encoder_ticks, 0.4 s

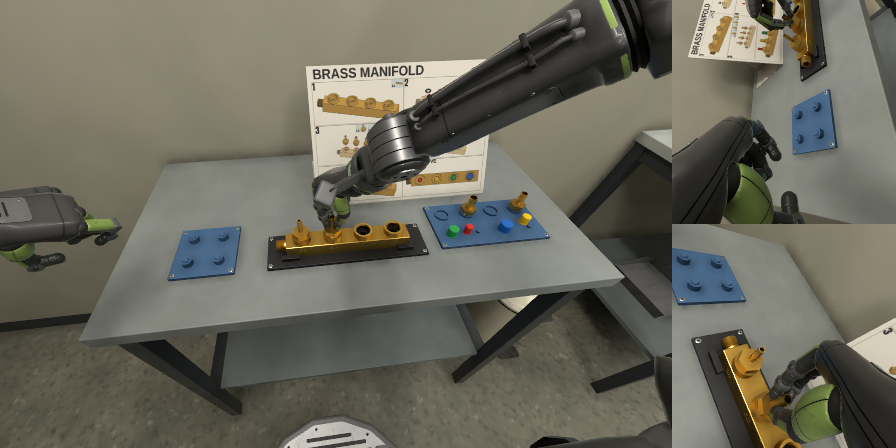R joints 138 17 -145 116 81 -18 67, 457 -45 964, -2 0 -100, 82 58 -2, 4, tips 14 37 124, 24 55 125, 6 56 125, -10 43 56, -22 42 51. L joints 49 95 -35 128 100 -57 -31, 388 328 1021, 32 19 -93, -50 86 0, 22, tips 17 -21 106, 17 -73 107, 6 -43 74, -10 -40 66, -21 -39 60. Torso joints 379. Base. Head -7 47. Camera 100 -6 1347, 67 -8 -74, -12 -99 0
3618,2243,399,3367,2965,1839,2808,4,14,37,124,24,55,125,6,56,125,-10,43,56,-22,42,51,2607,3131,1647,3504,3181,1400,1691,22,17,-21,106,17,-73,107,6,-43,74,-10,-40,66,-21,-39,60,379,0,0,2048,1968,2586

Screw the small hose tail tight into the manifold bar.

3530,2246,568,3384,2875,1456,3205,0,18,46,121,23,50,124,6,50,123,-10,42,56,-21,41,51,2607,3131,1648,3504,3182,1400,1690,22,17,-21,106,17,-73,107,6,-43,74,-10,-40,66,-21,-39,60,378,0,0,2048,1968,2586
